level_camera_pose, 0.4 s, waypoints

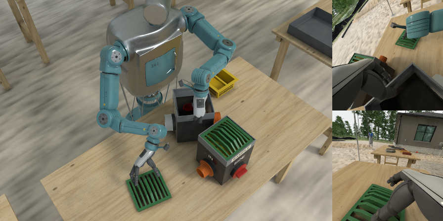R -124 1314 665, 19 82 -54, -91 -6 -41, 93, tips 15 -7 124, 21 101 125, 4 101 125. L 107 1184 919, -6 96 29, -9 -29 95, 13, tips 15 -29 125, 21 -57 125, 4 -58 125. Base. Camera 1397, -2 78 63, 100 3 0
R469828416519582446409494459093t500500500i500500500m500500500 L527796480494596529491471595013t500500500i500500500m500500500 B500500500

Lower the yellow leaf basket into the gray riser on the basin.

Ri500499500 L533784489491595530506470595025t500503499i500491500m500492500
